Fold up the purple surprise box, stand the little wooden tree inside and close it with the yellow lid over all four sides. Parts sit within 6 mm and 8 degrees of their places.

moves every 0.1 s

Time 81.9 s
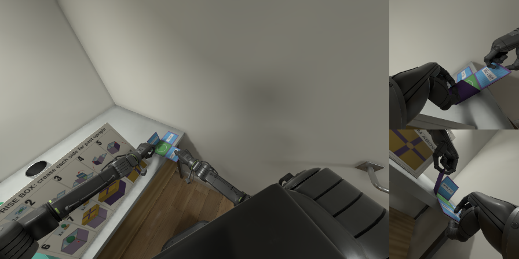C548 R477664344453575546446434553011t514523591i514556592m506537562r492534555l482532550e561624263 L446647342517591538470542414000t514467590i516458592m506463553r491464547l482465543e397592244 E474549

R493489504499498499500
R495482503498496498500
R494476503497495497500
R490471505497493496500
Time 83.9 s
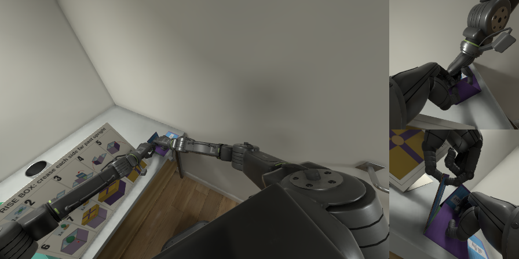C548 R449660358461590520420456541009t514525590i514557592m506537562r492534556l482532550e548604311 L446647342517591538470542414000t514467591i516458592m506463553r491464547l482465543e397592244 E474549

R502505499497500494500
Rt500496502
Rt500495502
Rt500494502
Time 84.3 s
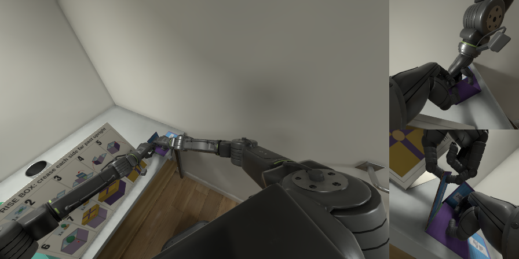C548 R450661358466592518418462542007t515526590i515556591m506537562r492534556l482532550e547601313 L446647342517591538470542414000t514467591i516458592m506463553r491464547l482465543e397592244 E474549

Rt500493502
hold
R502501499501500502500t500493502
R500494499504500508500t500493502
R498485500508500515500
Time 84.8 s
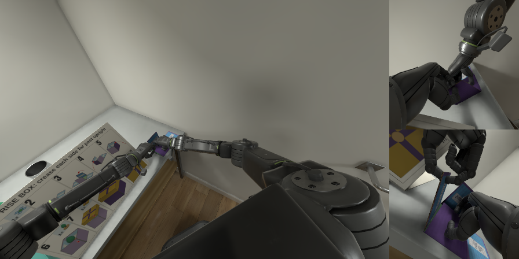C548 R450660358464591519419459542011t515523591i515556591m506537562r492534556l482532550e548602313 L446647342517591538470542414000t514467591i516458592m506463553r491464547l482465543e397592244 E474549

R497475500511500521500
R498468501512500522500t500498500
R504467498509500518500t500500499
R510469496t500503499
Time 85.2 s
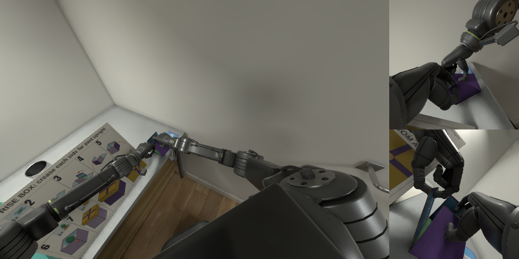C548 R449649358443577529431437535015t514518591i515556591m506537562r492534556l482532550e552609304 L446647342517591538470542414000t514467591i516458592m506463553r491464547l482465543e397591244 E474549

R515476493499502499500t500504499
R519484491493504488500t500504499
R521492489488505482500
R522496489487505479500
